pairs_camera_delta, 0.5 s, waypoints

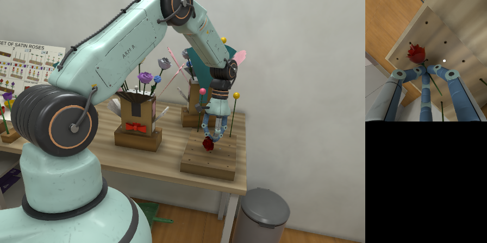R 115 61 988, -11 97 23, -6 -24 97, 4, tips 0 -9 145, 10 5 147, -9 5 146. Base. Camera 570, 7 -88 -47

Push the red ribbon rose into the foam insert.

position x=+7 y=+11 z=+13 rotation rx=+0.0 ry=-9.5 rz=+0.3 grip=-4 thumb thumb_x=+0 thumb_y=+2 thumb_z=-1 index index_x=-7 index_y=-4 index_z=-3 middle middle_x=+3 middle_y=+1 middle_z=-1
